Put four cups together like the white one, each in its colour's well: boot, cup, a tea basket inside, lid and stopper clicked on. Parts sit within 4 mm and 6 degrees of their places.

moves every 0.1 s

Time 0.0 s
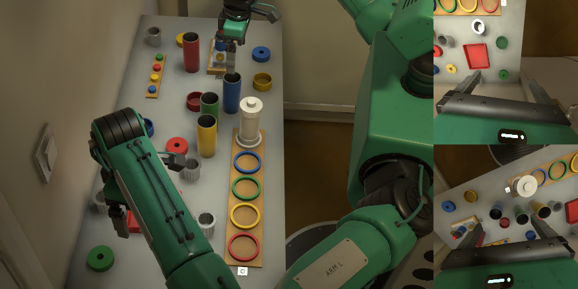C550 R514715503501600499474500403110e567673579 L461709385500600501475501403110e511668307

R501499500 L501499500
L500501507500501501500
L499505519501503502500
L498509533502505503500
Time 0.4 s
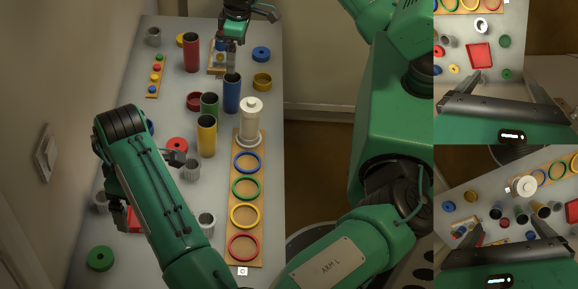C550 R514715503501600499474500403110e566673579 L460710390498600502472501404110e509668309

L497512545502507503500
L496514551502508504500e478497532
L495515552503509505470e479497534
L496514551503509505500e480500533
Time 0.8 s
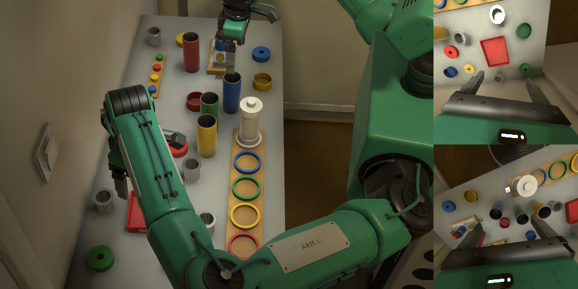C550 R514715503501600499474500403110e566673579 L458717412493600505460502408084e500667322

L496514550503508504500e480502536
L495514550503508504500e481504537
L496515551503509505500e483505537
L496514551504509505500e484506539
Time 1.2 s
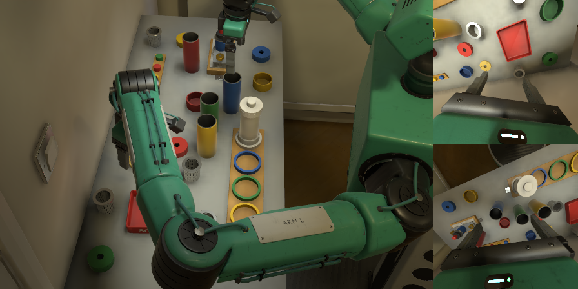C550 R514715503501600499474500403110e566673579 L456723432488599510450503413080e492668338

L496515551503508504500e486507540
L495515550503508505500e487509541
L495516550503508505500e489510541
L495516549503508504500e491511541
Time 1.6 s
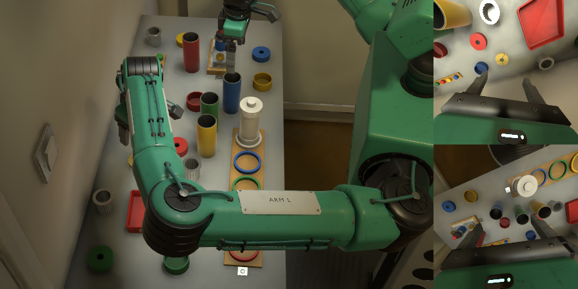C550 R514715504501600499474500403110e567672579 L453731457483597516438502421080e486671356

L496518549503508504500e493513540
L496520548503508505500e494517541
L496522546503508505500e496518540
L495526544503508504500e498519539
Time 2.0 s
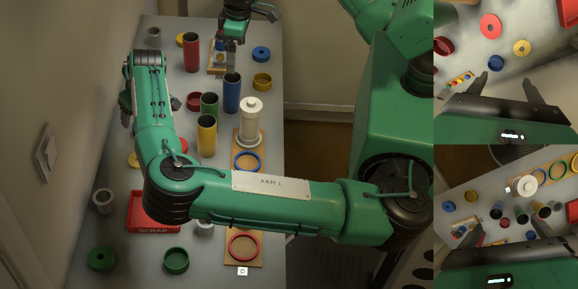C550 R514715504501600499474500403110e567673579 L451741479480595522429501430080e484678374

L495530541503507504500e499523539
L497530531503505504500e500522529
L498528519502503502500e501518518
L499520508e500515512
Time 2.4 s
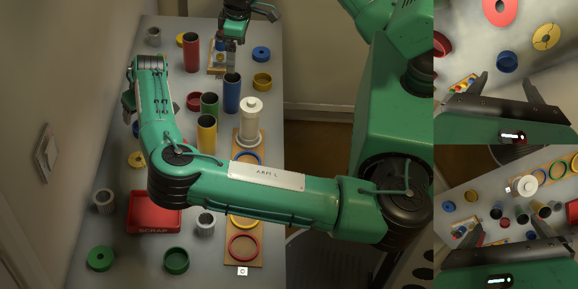C550 R514715504501600499474499403110e567673579 L449754491478594526424500435080e483686387

L500512501
L500506498500500501500
L500502498
hold
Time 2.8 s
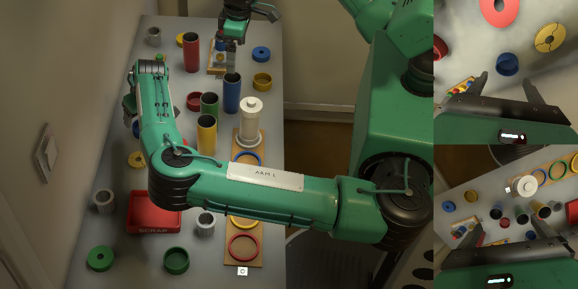C550 R514715504501600499474500403110e567672579 L449757491478594526424500435080e483688388

hold
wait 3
L501498497
hold
L501498498
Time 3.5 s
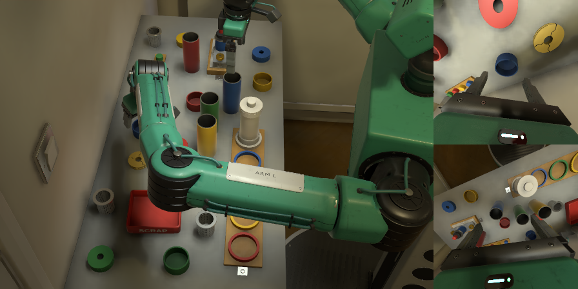C550 R514715504501600499474499403110e567672579 L449756491478594526424500435080e483688387

hold
hold
L501510499501500500500
L502520499
L502521499
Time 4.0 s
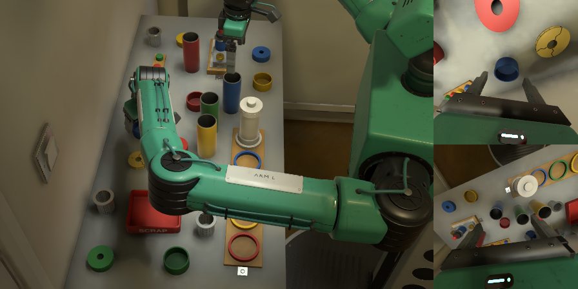C550 R514715504501600499474499403110e567672579 L449761491478594526424500435080e483691387

L501514499
L501509499
L501505499500500500473
L500502499
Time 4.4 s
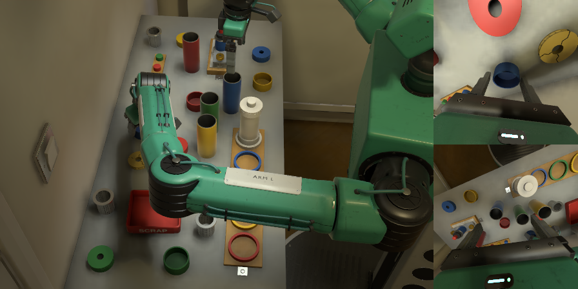C550 R514715504501600499474499403110e567672579 L449766491478594526424500435059e483694388

hold
L501500498
hold
L501500499500500500494
hold
L501498499
L502488496e500492498
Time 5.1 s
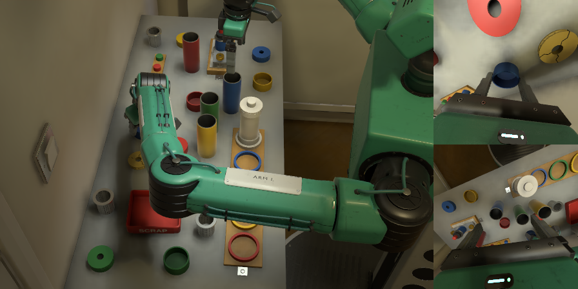C550 R514715504501600499474499403110e567672579 L449766491478594526424500435058e483694388

L504475490e499484491
L509469477500501500500e498481475
L515470465e498482462
L520475458500502500500e500482455
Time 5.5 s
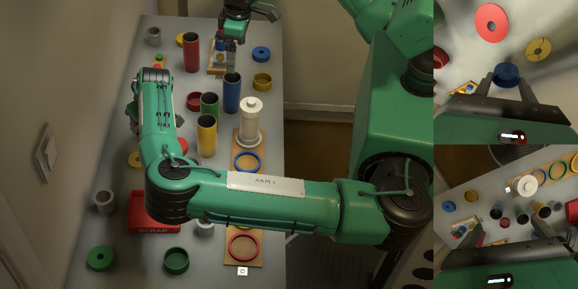C550 R514715504501600499474499403110e567672579 L453755482477594527424500436058e482685377

L523481456500502500500
L528485457500502499500
L533487459500502499500
L538490463500503499500e507490464
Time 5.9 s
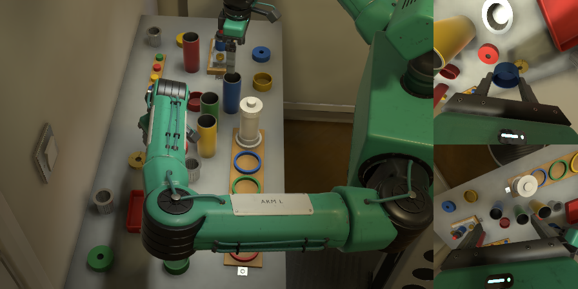C550 R514715504501600499474499403110e567673579 L465748464478593528422500438058e484680357

L542492468499503500500
L547494476499503500500
L550495483
L552497491500502499500e502493499
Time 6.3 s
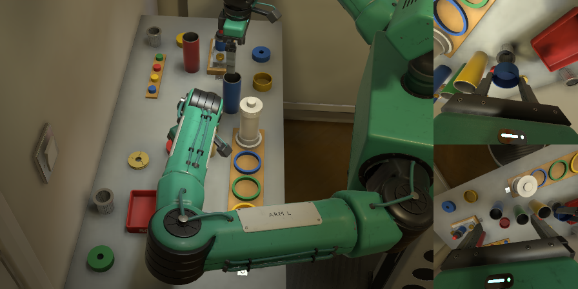C550 R514715503501600499474500403110e567673579 L482745454479594528419500441058e487676347

L554499497500503499500
L553502504
L552506509500502500500
L549512513500502500500
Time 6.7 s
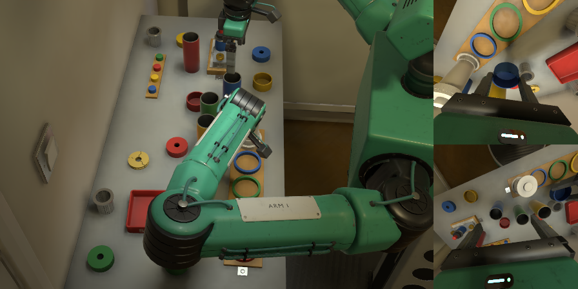C550 R514715503501600499474500403110e566673579 L504745454480594529418500443058e486674354

L545517514500502500500e493506540
L532521512
L519521507500501499500
L508516502
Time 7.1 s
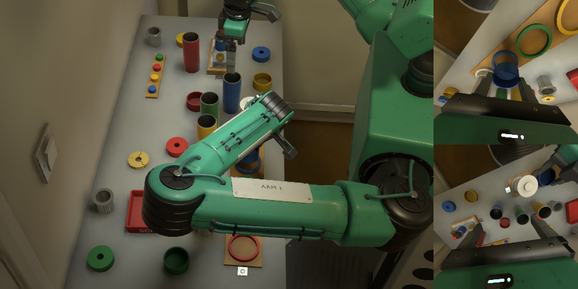C550 R514715504501600499474499403110e566673579 L522755460481594529416500445058e483679369

L503510499
L501504499
hold
hold
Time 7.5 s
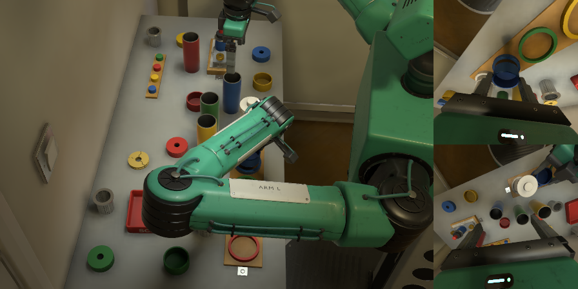C550 R514715504501600499474500403110e566673579 L522758460481594529416500445058e483681370

hold
hold
hold
L501500500
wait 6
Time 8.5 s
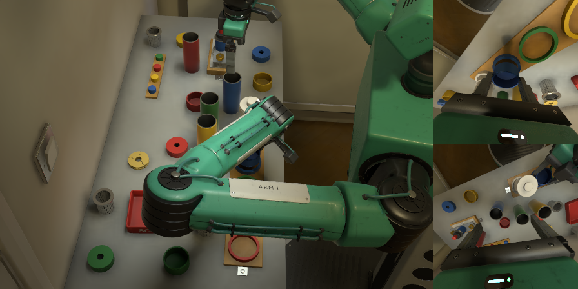C550 R514715504501600499474500403110e567673579 L522758461481594529416500445058e483681370

L500504500
L500510501
L500512501
L501510500
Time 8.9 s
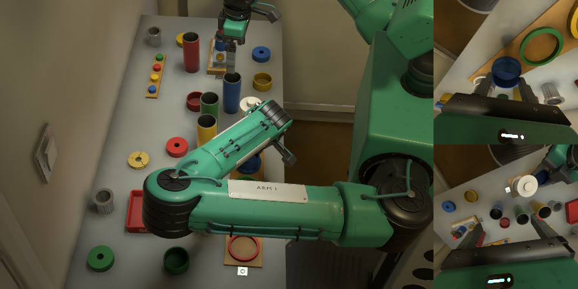C550 R514715504501600499474500403110e567673579 L522762461481594529416500445058e483684371

L501507499
L501505499
hold
hold
hold
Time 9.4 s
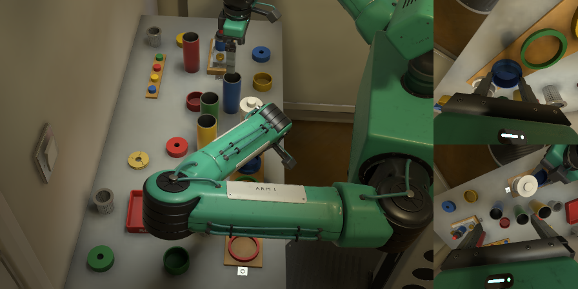C550 R514715504501600499474500403110e567673579 L522764461481594529416500445058e482686372

L500500499500500500512
hold
hold
L501499499
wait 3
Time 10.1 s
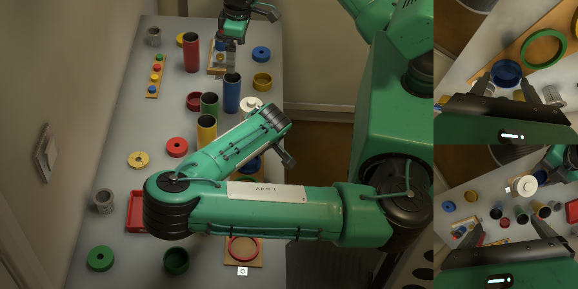C550 R514715504501600499474500403110e567673579 L522764461482594529416500445070e482686372

L500487497e501487495
L497474493500499500500
L491465483499498500500
L484464472498496499500
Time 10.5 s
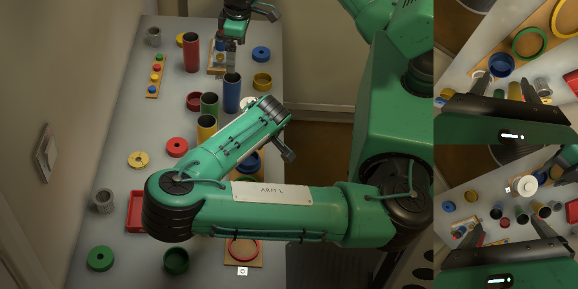C550 R514715504501600499474499403110e567673579 L519753456481594528418500443070e484678366

L478471462498494498500
L475480456498493498509
L472487454498493498500e517495440
L472493454498493498500e520499443
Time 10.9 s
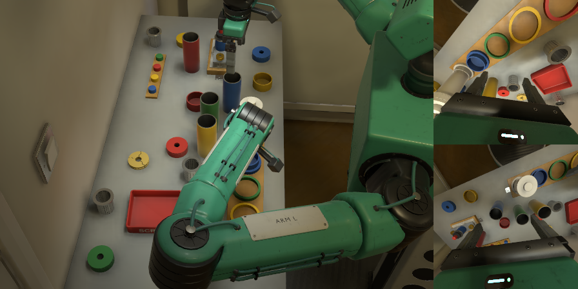C550 R514715503501600499474499403110e567673579 L507745437482596523424501435079e490673341

L472497454497493498500e521505445
L472500453497493498500e524508449
L472501453497492498500e525510452
L472502453497492498500e526510457
